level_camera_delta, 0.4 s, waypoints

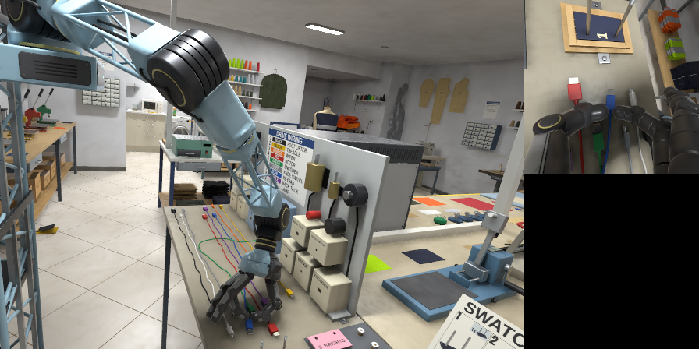R 29 544 652, -13 83 -53, -94 -28 -20, 7, tips 0 -18 159, 30 95 176, 0 13 161, -30 94 176. Base. Camera 565, 3 24 97, 99 -11 0

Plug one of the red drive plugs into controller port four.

R500500500500500500503t500498500i500501500m500502500r500501500 B500500500
